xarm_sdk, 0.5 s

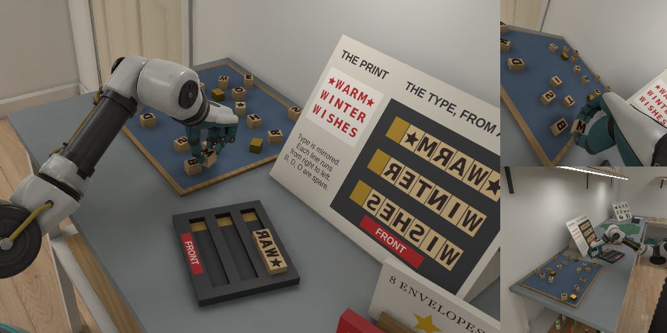R 531 -352 68, 6 1 -100, 99 12 6, 22, tips 15 27 124, 24 64 126, 6 65 126, -10 42 56, -22 42 51. Base. Camera -48 -895 635, 64 48 -60, 64 -77 6
arm.set_servo_cartesian([531.2, -352.2, 67.6, 176.5, 0.0, 96.9])
arm.set_gripper_position(199)
arm.move_thumb(15.0, 27.2, 124.3)
arm.move_index(24.0, 64.3, 125.6)
arm.move_middle(6.4, 64.9, 125.6)
arm.move_ring(-10.5, 42.4, 55.9)
arm.move_little(-22.1, 42.1, 51.0)
base.move(0.0, 0.0, 0.0)

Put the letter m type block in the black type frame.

arm.set_servo_cartesian([482.3, -480.1, 62.7, 173.0, -0.2, 67.0])
arm.set_gripper_position(67)
arm.move_thumb(16.0, 41.5, 120.7)
arm.move_index(22.8, 56.4, 123.5)
arm.move_middle(6.1, 58.1, 123.3)
arm.move_ring(-10.7, 42.7, 55.8)
arm.move_little(-21.7, 42.1, 50.8)
base.move(0.2, 0.1, 0.0)
